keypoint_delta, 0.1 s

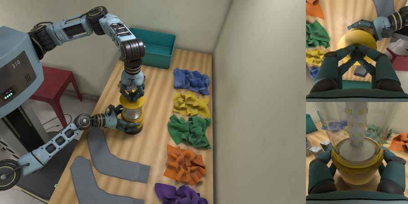R -42 772 571, 88 27 38, 39 0 -92, 97, tips 19 -56 131, 19 58 131, -19 57 132, -19 -56 132. L -37 621 573, 0 100 0, -100 0 8, 5, tips 19 10 130, 19 -11 131, -19 -10 131, -19 11 131. Base. Camera 847, 6 75 66, 100 -8 0

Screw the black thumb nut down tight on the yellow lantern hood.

R500501500505499486494500513t500535500i499454498m499457498r499542498 L500499500511499511491499489t500492497i500513495m500513494r500486494 B500500500
